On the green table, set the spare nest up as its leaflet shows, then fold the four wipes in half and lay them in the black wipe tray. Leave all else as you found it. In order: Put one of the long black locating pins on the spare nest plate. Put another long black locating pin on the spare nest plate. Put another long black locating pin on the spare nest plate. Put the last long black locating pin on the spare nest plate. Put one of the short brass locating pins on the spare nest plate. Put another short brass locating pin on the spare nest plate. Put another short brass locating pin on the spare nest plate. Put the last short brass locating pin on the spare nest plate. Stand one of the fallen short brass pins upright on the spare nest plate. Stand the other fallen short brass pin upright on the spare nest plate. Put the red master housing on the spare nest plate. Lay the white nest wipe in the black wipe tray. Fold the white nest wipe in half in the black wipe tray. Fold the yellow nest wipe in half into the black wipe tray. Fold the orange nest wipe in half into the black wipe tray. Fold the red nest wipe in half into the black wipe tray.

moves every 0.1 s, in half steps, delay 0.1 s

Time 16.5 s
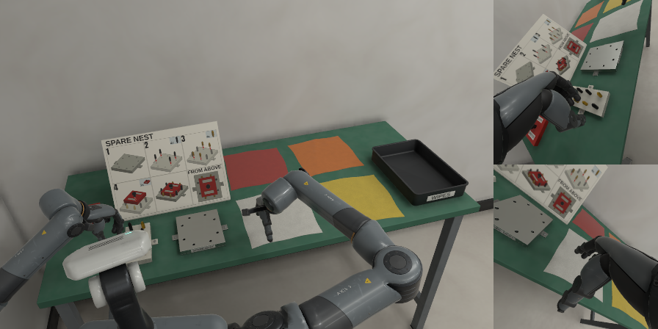C535 R502711470500600500481500598096t517487622i529606623m506607625r482607621e566663378 L387705457499600500452500412029t517476623i526430624m506431624r487460567e325698374

R522510510 L515512505499506498500
R516506506 L510508504499504498500
R509504505 L507504501500504500500
R503502503 L504502500
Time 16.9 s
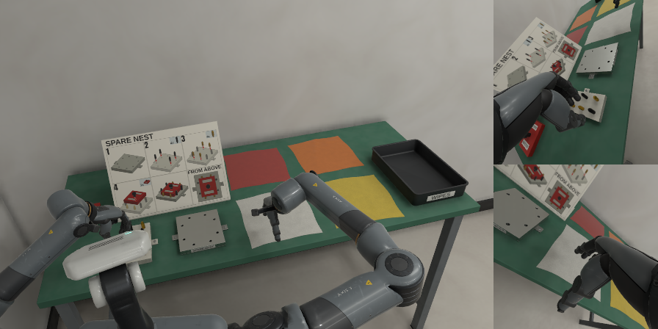C535 R506713472500600500481500598096t517487622i529606623m506607625r482607621e566663378 L390707458500600499448500414029t517476623i526430624m506431624r487460567e326699375

R500502500500498500500
R500500500
hold
hold
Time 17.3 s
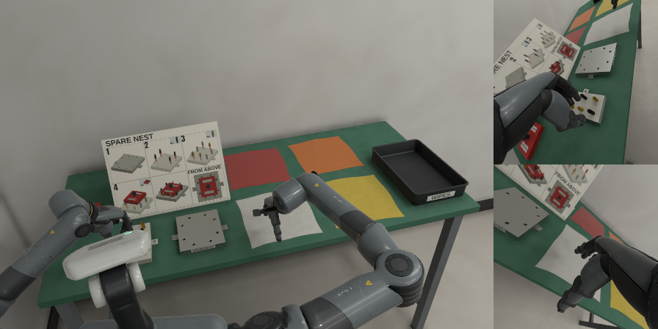C535 R507714472500600500480500598096t517487622i529606623m506607625r482607621e566664378 L391707458500600500448500415029t517476623i526430624m506431624r487460567e326699375

L500502500
L501506502
L502514506
L505522507
L506528508
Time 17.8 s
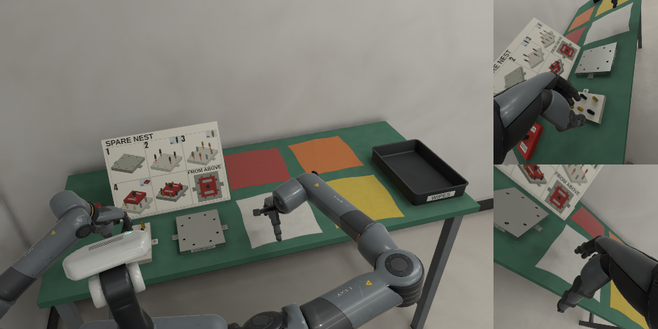C535 R507714472500600500480500598096t517487622i529606623m506607625r482607621e566664378 L391709459500600500448500415029t517476623i526430624m506431624r487460567e326699375

L507532510
L504536509
L503538507
L502538506
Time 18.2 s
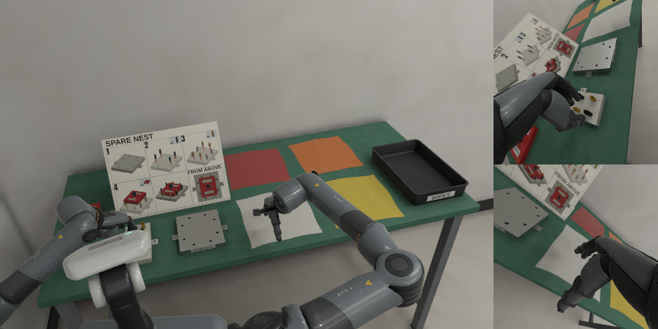C535 R507714472500600500480500598096t517487622i529606623m506607625r482607621e566664378 L392717461500600500448500415029t517476623i526430624m506431624r487460567e327703375

L502536504
L500536500
L501532497
L501522497
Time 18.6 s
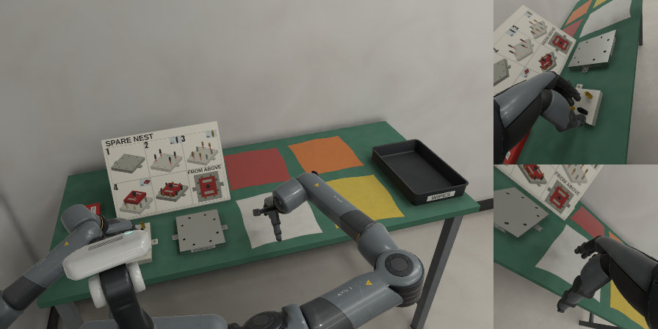C535 R507714472500600500480500598096t517487622i529606623m506607625r482607621e566664378 L393724461500600499448500415029t517476623i526430624m506431624r487460567e328705374

L500514500
L500508500
L500504500
hold
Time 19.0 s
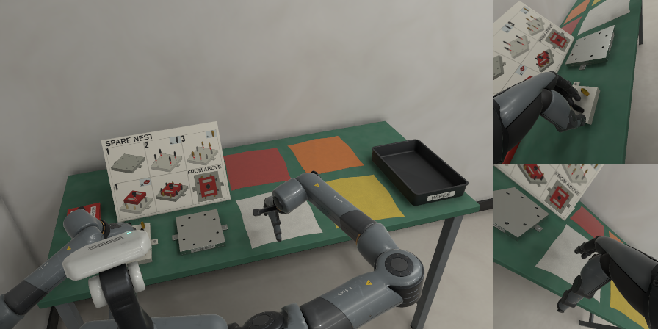C535 R507714472500600500480500598096t517487622i529606623m506607625r482607621e566664378 L393728461500600500448500415029t517476623i526430624m506431624r487460567e328706373

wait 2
Lt500496500i500504500m500504500
hold
Lt500496500i500504500m500504500
Lt500496500i500505500m500504500
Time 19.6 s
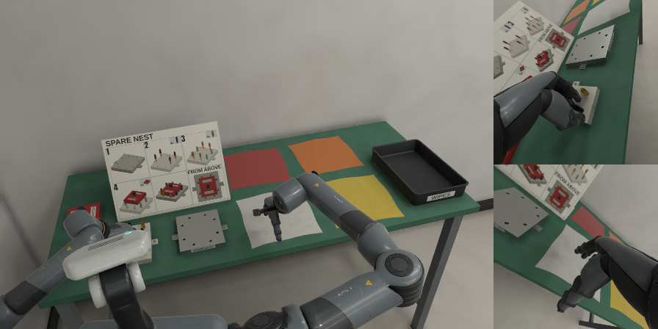C535 R507714472500600500480500598096t517487622i529606623m506607625r482607621e566664378 L393728461500600500448500415023t517473623i525434624m506434624r487460567e328707373

Lm500504500
Lt500497500i500505500m500504500
Lt500497500i500505500m500504500
Lt500496500i500505500m500504500
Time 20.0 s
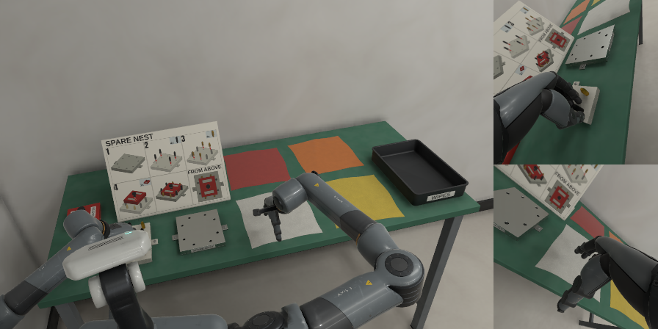C535 R507714472500600500480500598096t517487622i529606623m506607625r482607621e566664378 L393728461500600500448500415015t517470623i525439625m506439624r487460567e328707373

Li500505500m500504500
Lt500496500i500505500m500505500
Lt500496500i499505500m500505500
Lt500501500i500501500m500505500
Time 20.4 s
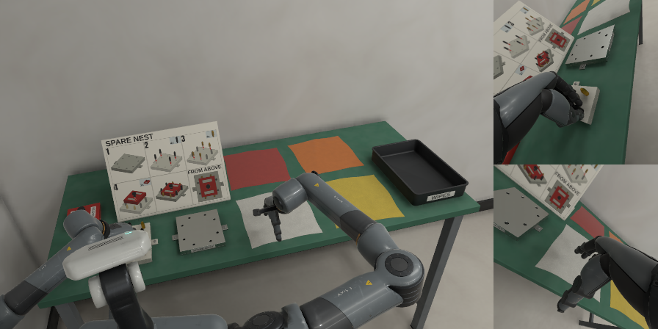C535 R507714472500600500480500598096t517487622i529606623m506607625r482607621e566664378 L393728461500600500448500415006t517466624i524444625m506444625r487460567e328707373

Lt500496499i500503499m500501499r500500499
Lt501488496i499506497m500503497r500500497
Lt502484495i499507497m500504497
Lt502486495r500500497
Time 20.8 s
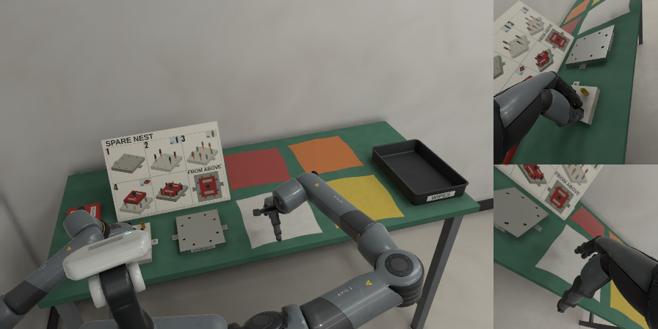C535 R507714472500600500480500598096t517487622i529606623m506607625r482607621e566664378 L393728461500600500448500415003t517465623i524445625m506445624r487460565e328707373

Lt502488496i499507497m500506497r500500497
Lr500500497
Li499508497r500500497
Lr500500497
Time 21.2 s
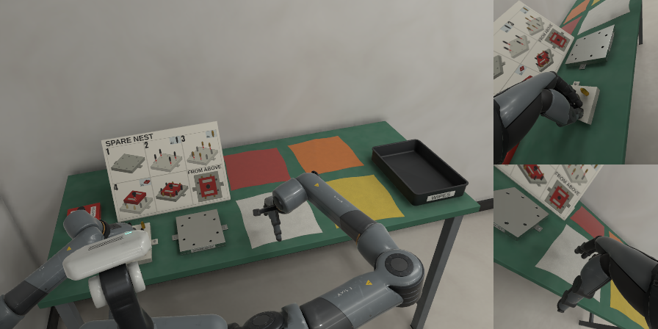C535 R507714472500600500480500598096t517487622i529606623m506607625r482607621e566664378 L393728461500600500448500415002t517464623i524445624m506445624r487460562e328707373

hold
L500498500m500506498r500499497
L500496500
L500492500
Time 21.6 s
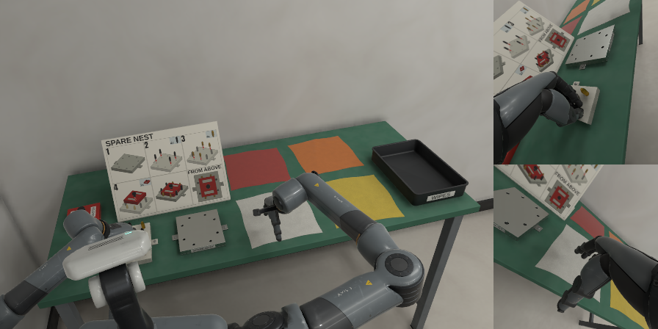C535 R507714472500600500480500598096t517487622i529606623m506607625r482607621e566664378 L393728461500600500448500415002t517464623i524445624m506445624r487459558e328707373

L500488500t501488496m500506497r500499499
L500486500
L500484500
L500482500
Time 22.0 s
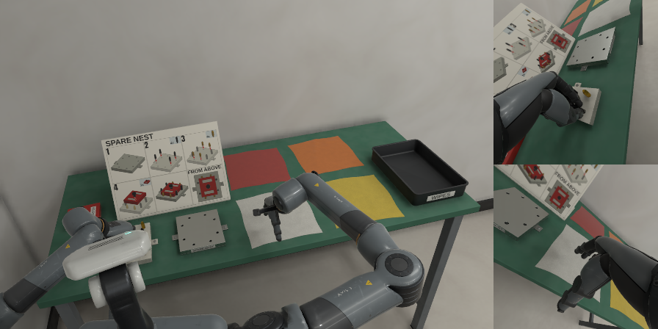C535 R507714472500600500480500598096t517487622i529606623m506607625r482607621e566664378 L393725461500600500448500415002t517464623i524446624m506445624r487458557e328705373

L500478500
L500472500
L499468498
L499468498
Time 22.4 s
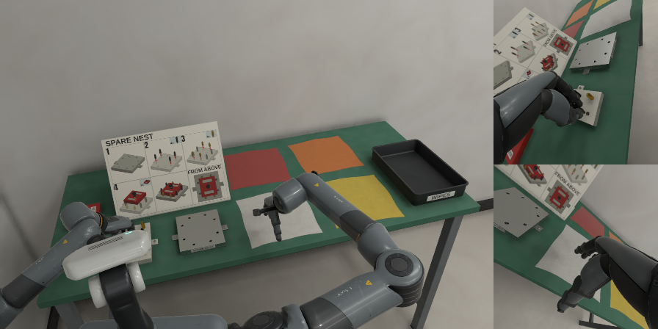C535 R507714472500600500480500598096t517487622i529606623m506607625r482607621e566664378 L393720461500600500448500415002t517464623i524446624m506445624r487458557e328704375

L500470500
L501474502
L500480500
L500486500
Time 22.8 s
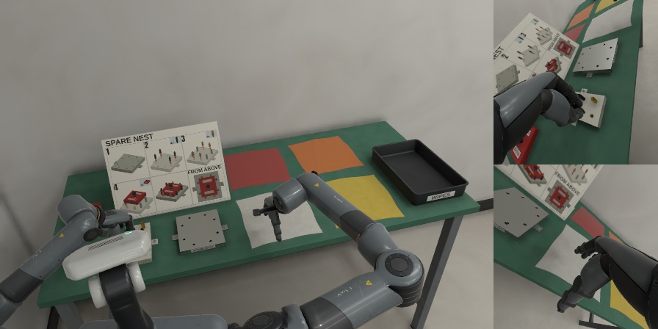C535 R507714472500600500480500598096t517487622i529606623m506607625r482607621e566664378 L393713461500600500448500415002t517464623i524446624m506445624r487458557e328701377

hold
hold
hold
L504500500
L510500502
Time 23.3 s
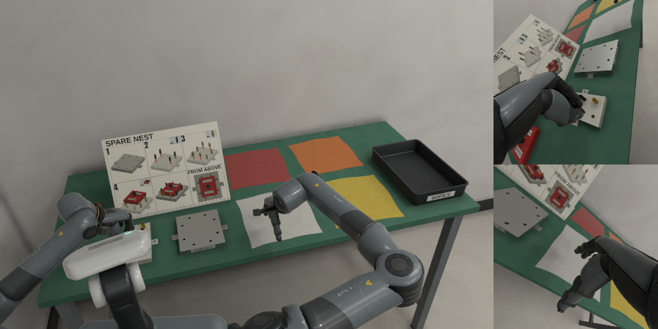C535 R507714472500600500480500598096t517487622i529606623m506607625r482607621e566664378 L393713461500600500448500415002t517464623i524446624m506445624r487458557e328701377

L520500507
L528498510
L538500512
L546500515
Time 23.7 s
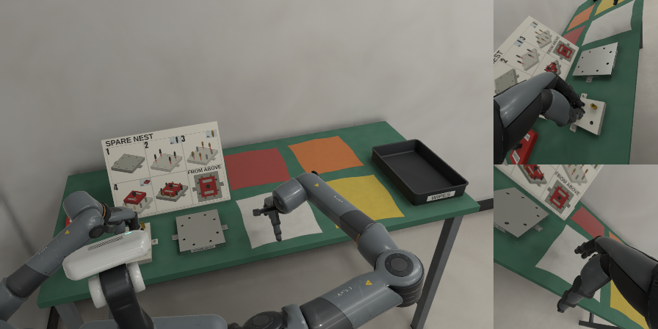C535 R507714472500600500480500598096t517487622i529606623m506607625r482607621e566664378 L398713463500600500448500415002t517464623i524446624m506445624r487458557e329701381

L553498519
L561498522
L568498523
L573500523
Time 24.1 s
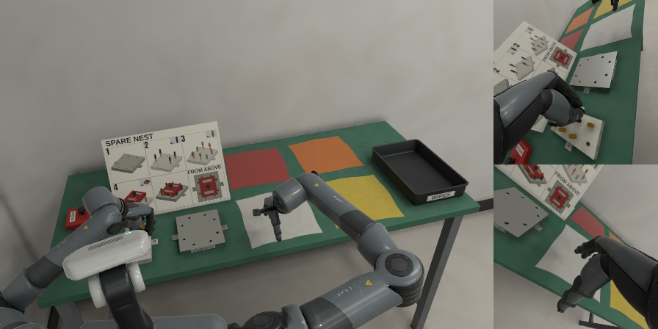C535 R507714472500600500480500598096t517487622i529606623m506607625r482607621e566664378 L410713467500600499448499415002t517464623i524446624m506445624r487458557e336702390

L574502525
L572504526m500507497r500499499
L571506524t502486495i499509497m500508496
L571508524t502484494
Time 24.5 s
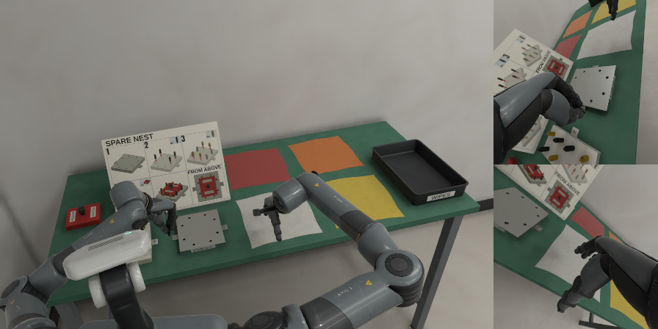C535 R507714472500600500480500598096t517487622i529606623m506607625r482607621e566664378 L428714473500600499448499415002t517464623i524446624m506445624r486457556e350702403

L571508524t502483493i499510496m500509495
L571508524t502485495i499509497m500508496
L569508525t502483494i499510496m500509495
L569508525
